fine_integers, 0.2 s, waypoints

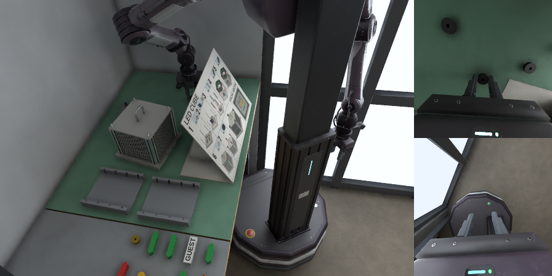R -40 -259 591, 0 0 -100, -100 0 0, 40. L 340 263 845, 0 0 -100, -40 -92 0, 24. Base. Camera -733 555 1724, 66 -21 -72, -38 -92 -8
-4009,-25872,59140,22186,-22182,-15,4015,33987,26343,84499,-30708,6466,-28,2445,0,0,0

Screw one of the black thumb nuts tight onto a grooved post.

-4022,-25899,59131,22194,-22189,-4,4015,33483,28052,86986,-30988,4970,5,10,-4,2,-1
